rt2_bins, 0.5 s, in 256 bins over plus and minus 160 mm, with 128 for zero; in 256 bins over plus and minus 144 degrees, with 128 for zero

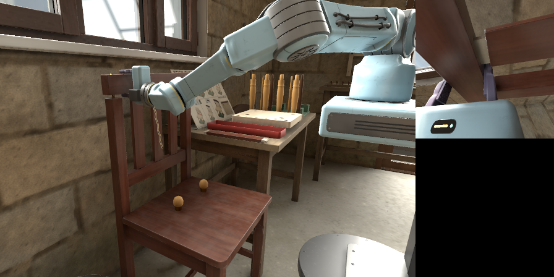R 715 342 831, 100 0 0, 0 -2 -100, 55. Camera 115 872 892, 49 -83 -25, -86 -51 1

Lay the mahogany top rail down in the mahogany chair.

0 128 128 140 127 128 128 96
